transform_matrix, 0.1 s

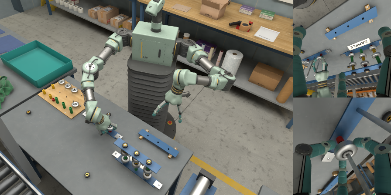R 558 -147 40, -37 16 -92, -85 35 40, 43, tips 0 -23 145, 28 18 147, -28 17 147. L 504 185 232, 13 -17 -98, 39 91 -11, 142, tips 0 82 147, 71 -41 147, -71 -41 147. Base. Camera 1323 221 1136, -70 -13 -70, -24 97 5
right matrix: -0.386 -0.847 -0.365 0.558 -0.923 0.353 0.156 -0.147 -0.003 0.397 -0.918 0.040; gripper: 0.043; thumb: 0.000 -0.023 0.145; index: 0.028 0.018 0.147; middle: -0.028 0.017 0.147
left matrix: -0.911 0.392 0.126 0.504 0.370 0.914 -0.169 0.185 -0.181 -0.108 -0.978 0.232; gripper: 0.142; thumb: 0.000 0.082 0.147; index: 0.071 -0.041 0.147; middle: -0.071 -0.041 0.147
base: 0.000 0.000 0.000

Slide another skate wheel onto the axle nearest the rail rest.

right matrix: -0.386 -0.850 -0.359 0.562 -0.923 0.354 0.153 -0.149 -0.003 0.390 -0.921 0.027; gripper: 0.035; thumb: 0.000 -0.029 0.146; index: 0.024 0.014 0.145; middle: -0.025 0.015 0.145
left matrix: -0.911 0.392 0.125 0.505 0.370 0.914 -0.169 0.184 -0.181 -0.108 -0.978 0.232
